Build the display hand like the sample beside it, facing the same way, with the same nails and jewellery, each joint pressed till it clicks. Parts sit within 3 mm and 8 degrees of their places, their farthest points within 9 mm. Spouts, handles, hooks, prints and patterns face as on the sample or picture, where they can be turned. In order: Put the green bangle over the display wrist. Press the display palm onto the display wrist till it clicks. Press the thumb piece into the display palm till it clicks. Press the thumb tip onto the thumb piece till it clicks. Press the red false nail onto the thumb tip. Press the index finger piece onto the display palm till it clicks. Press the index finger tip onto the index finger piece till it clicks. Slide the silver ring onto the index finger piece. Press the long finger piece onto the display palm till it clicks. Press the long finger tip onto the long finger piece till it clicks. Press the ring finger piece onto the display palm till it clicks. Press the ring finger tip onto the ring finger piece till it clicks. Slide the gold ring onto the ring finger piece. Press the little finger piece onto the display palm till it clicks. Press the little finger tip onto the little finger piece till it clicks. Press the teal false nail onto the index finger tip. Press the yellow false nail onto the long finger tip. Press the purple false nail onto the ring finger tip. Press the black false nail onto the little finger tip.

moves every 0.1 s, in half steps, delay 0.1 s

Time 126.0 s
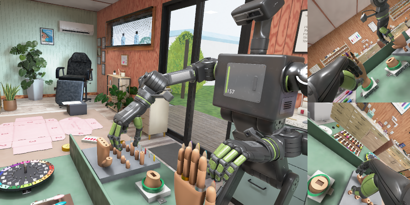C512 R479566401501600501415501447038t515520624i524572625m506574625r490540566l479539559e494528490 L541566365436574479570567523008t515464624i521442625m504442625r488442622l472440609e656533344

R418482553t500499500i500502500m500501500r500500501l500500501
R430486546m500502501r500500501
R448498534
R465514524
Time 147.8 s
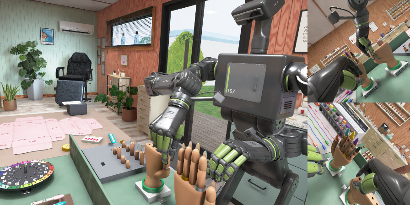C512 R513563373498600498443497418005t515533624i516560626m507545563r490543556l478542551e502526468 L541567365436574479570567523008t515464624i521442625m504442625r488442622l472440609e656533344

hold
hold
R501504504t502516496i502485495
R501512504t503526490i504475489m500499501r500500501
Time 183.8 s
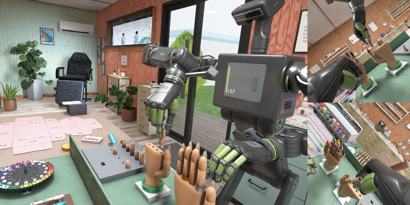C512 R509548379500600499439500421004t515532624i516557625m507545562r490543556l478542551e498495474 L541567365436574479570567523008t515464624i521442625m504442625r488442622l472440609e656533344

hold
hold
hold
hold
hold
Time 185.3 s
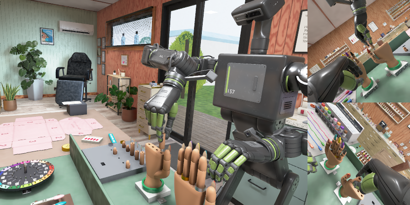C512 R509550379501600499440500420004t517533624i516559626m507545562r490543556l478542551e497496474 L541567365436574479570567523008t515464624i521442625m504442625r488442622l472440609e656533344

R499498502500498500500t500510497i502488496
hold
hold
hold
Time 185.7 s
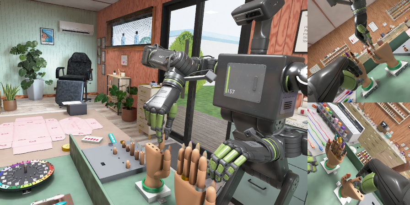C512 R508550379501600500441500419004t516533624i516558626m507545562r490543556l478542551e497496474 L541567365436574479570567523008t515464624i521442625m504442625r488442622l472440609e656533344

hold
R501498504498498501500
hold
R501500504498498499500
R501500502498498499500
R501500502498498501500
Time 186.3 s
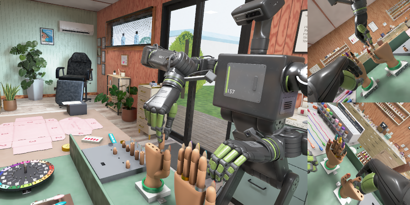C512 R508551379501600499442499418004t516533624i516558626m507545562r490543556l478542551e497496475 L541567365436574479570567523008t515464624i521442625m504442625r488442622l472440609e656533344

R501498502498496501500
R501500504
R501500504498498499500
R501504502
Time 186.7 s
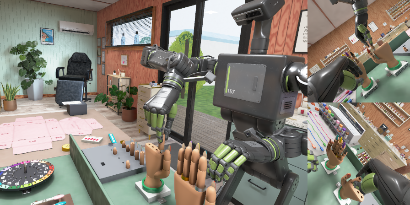C512 R508551379500600497444498417004t516533624i516558626m507545562r490543556l478542551e497497475 L541567365436574479570567523008t515464624i521442625m504442625r488442622l472440609e656533344

R501508502
hold
hold
hold
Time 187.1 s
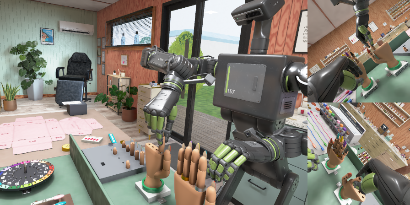C512 R509552379501600497444498417004t516533624i516558626m507545562r490543556l478542551e496498475 L541567365436574479570567523008t515464624i521442625m504442625r488442622l472440609e656533344

R501504504t501518493i504480491m500499501r500500501l500500501
R501512504500502500500t502528487i506470484
R501520504t502531486i505468483m500500501
R500524506t503532485r500500499l500500499
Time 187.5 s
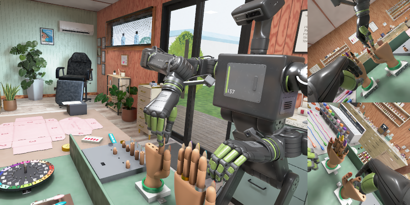C512 R509554379500600496444497417002t515534624i517557625m507544563r490543557l478542552e496499475 L541567365436574479570567523008t515464624i521442625m504442625r488442622l472440609e656533344

R500530508m500501499
R499536510i505469483m500500499
R499538510t504530487i505468483
hold
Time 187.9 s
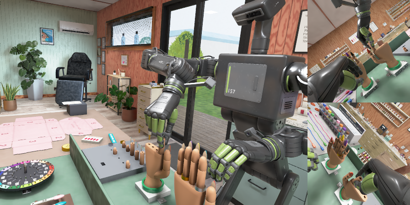C512 R509554379500600495444496417001t515535623i517558625m507545563r490542556l478542551e496500476 L542566365436574479570567523008t515464624i521442625m504442625r488442622l472440609e655533344

hold
R498518506t502515495i502482493
R499502504t500501500i500500501
R499500502t500498500i500502500
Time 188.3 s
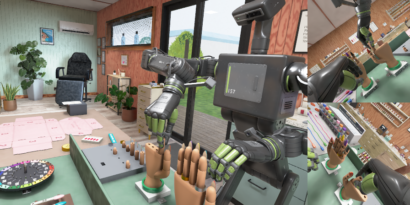C512 R509554379500600495444496417001t514535623i516558626m507545563r490542556l478542551e496500476 L542566365436574479570567523008t515464624i521442625m504442625r488442622l472440609e655533344

Rt501497500i501504500
Rt501493500i500508499m500500502r500499502l500499501
Rt501492500i499509499m500497504r500497503l501497503
Rt500495501i499505500m500499508r500498506l500499504
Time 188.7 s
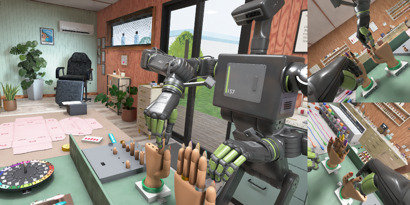C512 R509555379501600497443498418008t515530624i517563626m507545563r490542556l478542551e496500475 L541567365436574479570567523008t515464624i521442625m504442625r488442622l472440609e655533344

Rt500499501i499501500m500499507l501499503
R501494502i499501500m499501507r500500507l501500506
R501484504t500506499i500495499m500500504r500500504l501499504e502484499
R501472504t500501500i500499500m500500502l500500502
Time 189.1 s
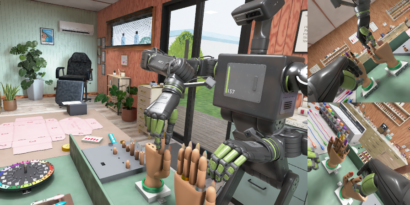C512 R509554379501600497444498418015t515526625i515568625m506543572r490540563l479539556e496500475 L541567365436574479570567523008t515464624i521442625m504442625r488442622l472440609e656533344

R498460508i500499500r500500501l500500501
R492460514500502500500m500501501
R483478525500506500500
R471504538500508500500
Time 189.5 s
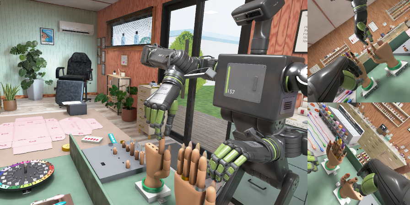C512 R508548381500600497443498418013t515527624i515567625m507543574r490540566l479539559e496495477 L542567365436574479570567523008t515464624i521442625m504442625r488442622l472440609e656533344

R461524554500510500500
R450536565502512501500
R446540571502514501500e484514562
R446540573500516500500
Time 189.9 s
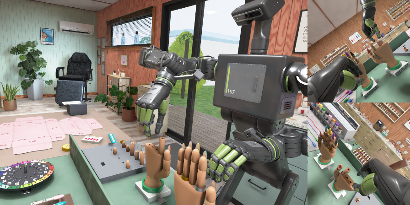C512 R500552391500600497437498422013t515527625i515567625m507544575r490540566l479539559e493498486 L541567365436574479570567523008t515464624i521442625m504442625r488442622l472440609e656533344

R445542574502516501500
R446542573502516499500
R444540572502516499500
R444540572500514500500e499516560
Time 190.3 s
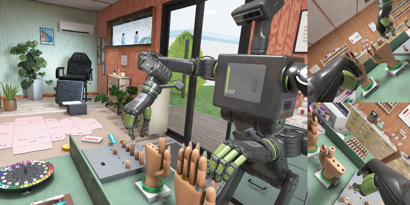C512 R488561406500600498428499430013t515527625i515567625m507544575r490540566l479539559e490502500 L541567365436574479570567523008t515464624i521442625m504442625r488442622l472440609e656533344

R444542572500514500500
R446540573502516501500
R446540571502516501500
R450538565500514500500
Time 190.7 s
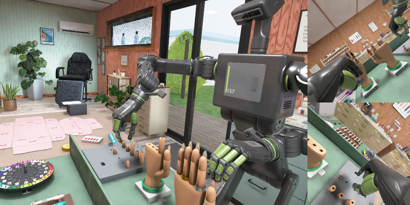C512 R476570421500600499421499439013t515527625i515567625m507544575r490540566l479539559e491506513 L541567365436574479570567523008t515464624i521442625m504442625r488442622l472440609e656533344

R459534553500512500500
R471530538502508501500e504506518
R486538521
R496542509500502500500
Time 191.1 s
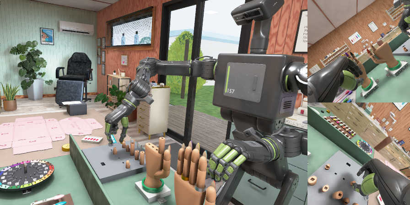C512 R466578433500600500416500446013t515527625i515567625m507544575r490540566l479539559e492509521 L541567365436574479570567523008t515464624i521442625m504442625r488442622l472440609e656533344

R501538504
R502524501
R502510501
hold
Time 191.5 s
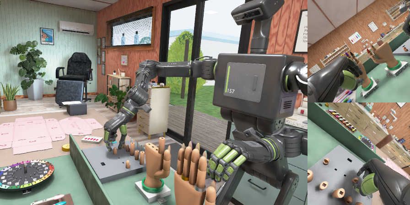C512 R466586434500600500416500446013t515527625i515567625m507544575r490540566l479539559e492513521 L541567365436574479570567523008t515464624i521442625m504442625r488442622l472440609e656533344

hold
hold
R500498500
hold
hold
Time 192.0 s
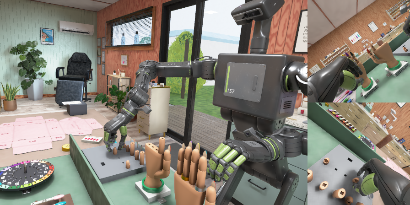C512 R466587433500600500416500446013t515527625i515567625m507544575r490540566l479539559e492513521 L541567365436574479570567523008t515464624i521442625m504442625r488442622l472440609e656533344

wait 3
R502498501
hold
hold
R502498501
hold
Rt500506500i500496500
hold
R499498502t500505500i500496500
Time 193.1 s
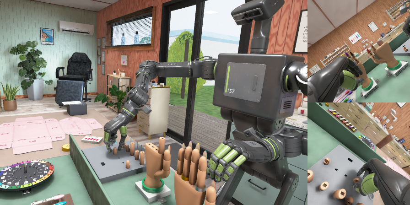C512 R466587433500600500416500446010t515530625i515565625m507544575r490540566l479539559e492513521 L541567365436574479570567523008t515464624i521442625m504442625r488442622l472440609e656533344

Rt500505500i500496500
Rt500505500i500496500
Rt500501500i500496500
Rt500499499i501495500
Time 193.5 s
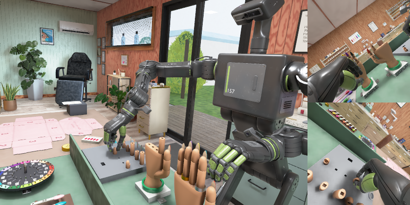C512 R466587433500600500416500446003t515534625i516560625m507544575r490540566l479539559e492513521 L541567365436574479570567523008t515464624i521442625m504442625r488442622l472440609e656533344

Ri500497500
Rt500507499i500497499m500500499
Rt501510498i501495498m500500497r500500497l500500498
R502496501t501508498i501497498l501500497
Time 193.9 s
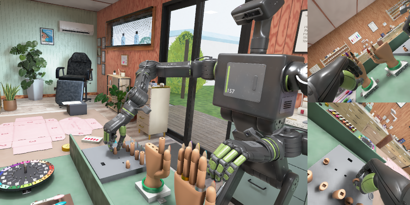C512 R465587433500600500416500446001t515535624i516558625m507544574r490540566l479539559e492513521 L541567365436574479570567523008t515464624i521442625m504442625r488442622l472440609e656533344

R502484501i500496499m500500497r500500497
R502470501t500505499i500496499m500500497r500500497l501501498
R505456495i501495499m500500497l500501498
R514448487t500505499m500500497r500501498
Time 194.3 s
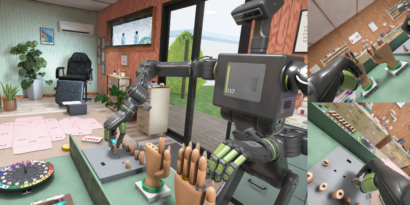C512 R466583433500600500415500447000t515537624i516558625m507544570r490540562l479540556e492512521 L541567365436574479570567523008t515464624i521442625m504442625r488442622l472440609e656533344

R527446470t500506498i501494498m500500497r500501498l500501498e494474476
R539452454499498502500e492476461
R549450439t500507498m500500498r499501498e492480444
R555444432i501494498l500500499e494476438
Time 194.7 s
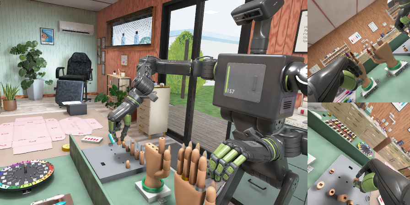C512 R472572426499600500416499446000t515537624i516557625m507544567r490541560l479541554e491507517 L541567365436574479570567523008t515464624i521442625m504442625r488442622l472440609e656533344

R558438429498500501500e497474427
R560442429i501493498m500500499r500501499e501472428
R558440429r500501499l500500499
R558442430t501508498m500500499
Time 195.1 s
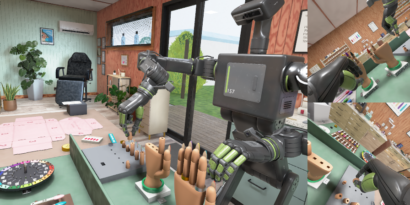C512 R484560410499600499416498446000t515537624i516558625m507544565r490542558l478541553e490502502 L541567365436574479570567523008t515464624i521442625m504442625r488442622l472440609e656533344

R558438429498500501500m500500499r500501499
R558442430i501492497m500500498r500501499
R558442430r500501499l500501499e525466420
R555442434499498502500t501508497e531464423
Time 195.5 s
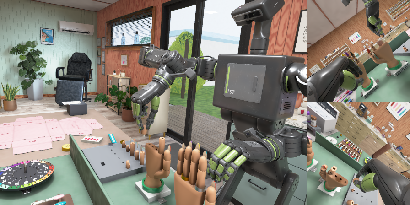C512 R498546392498600498416497446000t515537624i516557625m507544564r490543557l478541552e495494481 L541567365436574479570567523008t515464624i521442625m504442625r488442622l472440609e656533344

R549448441t501509497m500501499r500500499e530472435
R542460451498500501500e529480446
R530480466
R520502480i502491497
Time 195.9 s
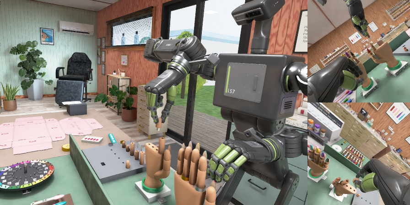C512 R506538382497600497416496446000t515537624i516557625m507545563r490543556l478542551e500490471 L541567364436574479570567523008t515464624i521442625m504442625r488442622l472440609e656533344

R508514492t501510497
R502518499
R499512502
hold
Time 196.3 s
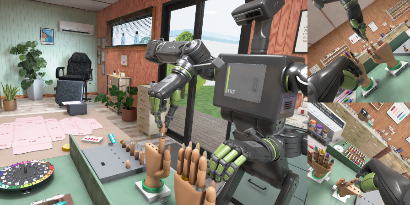C512 R508541379497600497416496446000t515537624i517557625m507545563r490543556l478542551e501491467 L541567365436574479570567523008t515464624i521442625m504442625r488442622l472440609e656533344

Ri501490497
Rt501510497
Ri501489496
Rt501511497
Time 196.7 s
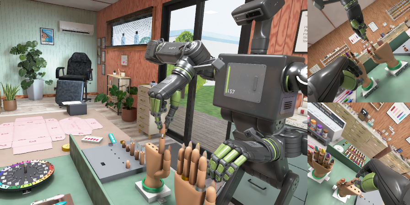C512 R508541379497600497416496446000t515537624i516557625m507545563r490543556l478542551e501491467 L541567365436574479570567523008t515464624i521442625m504442625r488442622l472440609e656533344

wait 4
R501498504
hold
hold
R499496504
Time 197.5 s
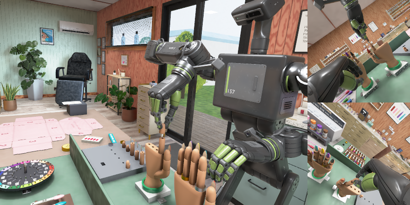C512 R508541380497600497416496446000t515537625i516557625m507545563r490543556l478542551e501491467 L541567365436574479570567523008t515464624i521442625m504442625r488442622l472440609e656533344

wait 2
R501498502501500498500
hold
R501500502503500497500
R499500502503500497500
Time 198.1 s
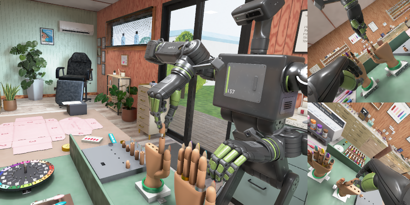C512 R508541380498600498416497446000t515537625i516557625m507545563r490543556l478542551e501491468 L541567365436574479570567523008t515464624i521442625m504442625r488442622l472440609e656533344

R499498502503500495500
hold
R501498504501502496500
R501500504501502496500
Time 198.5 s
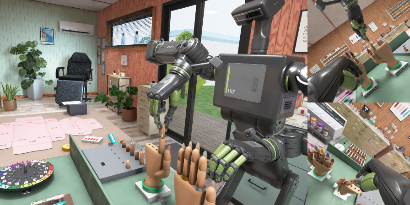C512 R508541380501600500416501446000t515537625i516557625m507545563r490543556l478542551e501492467 L541567365436574479570567523008t515464624i521442625m504442625r488442622l472440609e656533344

R499500502501502496500
R499498502503500497500
R501498502
hold
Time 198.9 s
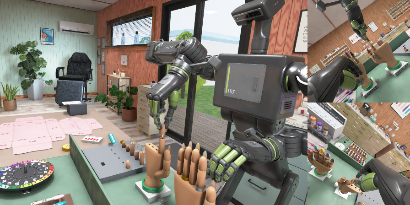C512 R508542380504600501416504447000t515537625i516557625m507545563r490543556l478542551e502492467 L541567365436574479570567523008t515464624i521442625m504442625r488442622l472440609e656533344

hold
hold
hold
R499500502501502498500
R499502502
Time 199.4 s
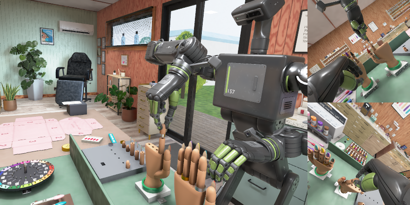C512 R508542380504600502416504446000t515537625i516557625m507545563r490543556l478542551e502492466 L541567365436574479570567523008t515464624i521442625m504442625r488442622l472440609e656533344

R499506502
R499510502
hold
R501504504
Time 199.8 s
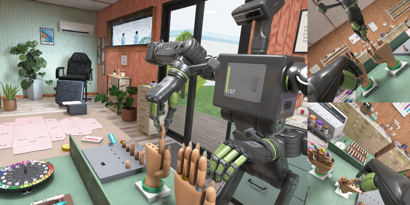C512 R508543379505600502415505447000t515537625i516557625m507545563r490543556l478542551e502493466 L542567365436574479570567523008t515464624i521442625m504442625r488442622l472440609e656533344

hold
hold
R500510506t501515494i502487495
R502520509t502525489i504477490m500499501r500500501
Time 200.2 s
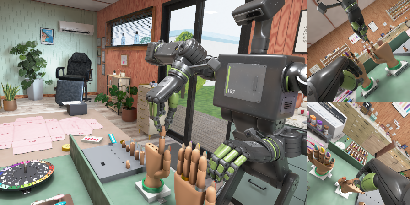C512 R508543379505600502415505447000t515537625i516557625m507545563r490543556l478542551e502493466 L541567365436574479570567523008t515464624i521442625m504442625r488442622l472440609e656533344

R499528510t504532484i506470484
R499536510r500500499
R499542510
R499548510m500501499
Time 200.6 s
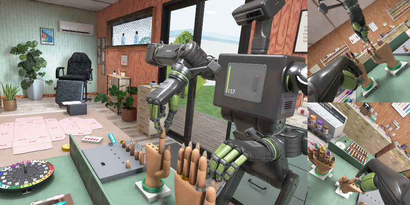C512 R508545380504600501415504447000t515539624i517557625m507544564r490543556l478542551e501494467 L542566365436574479570567523008t515464624i521442625m504442625r488442622l472440609e655533344

R497542512
R497542512
hold
hold
R498520506t502515494i502483493e503498495
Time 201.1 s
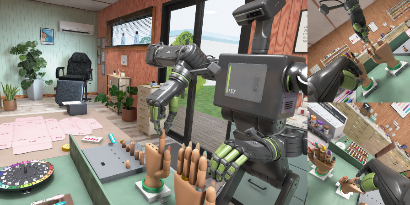C512 R509546380504600500415503447000t515541623i517559625m507545563r490543556l478542551e501495467 L542566365436574479570567523008t515464624i521442625m504442625r488442622l472440609e655533344

R499502502t499500500i500499500
R499500502t500498500i500502500
R501498504t500497500i500504500
R502486507t501491500i500508500m500500502r500499502l500499501
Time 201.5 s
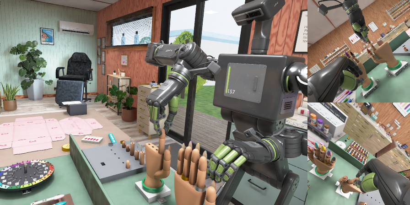C512 R508546379505600502415505447000t514538624i516560626m507545563r490543556l478542551e502494466 L541567364436574479570567523008t515464624i521442625m504442625r488442622l472440609e655534344

R501474504t500489501i499508500m500498506r500497503l501498505
R501466502i499503500m500499504r500498506l501499503
R501468502t500496501m499500506r500499504l501498503
R501480504m499500506l501498503
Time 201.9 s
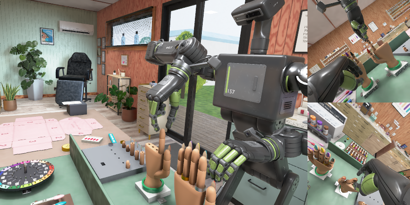C512 R508541380505600502415505447012t514529624i515568625m507544567r490540559l478540555e502492466 L541567365436574479570567523008t515464624i521442625m504442625r488442622l472440609e656533344

Rt501500500i500499500r500500502
Rm500499503r500500502
Rm500500502r500500502l500500502
Rr500500502
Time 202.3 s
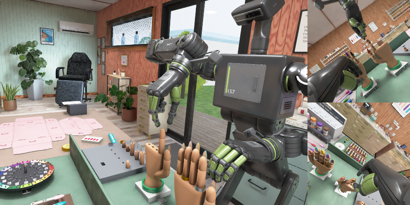C512 R509539380505600502415505447012t515528624i515566625m506543574r490540564l479538559e502491466 L541567365436574479570567523008t515464624i521442625m504442625r488442622l472440609e656533344

Rt499496501i499505501
Rt500484502i499518502l500501501
Rt500471501i500527501r500500501
Rt501469499i501531497
Rt500476496i501521496r500500501
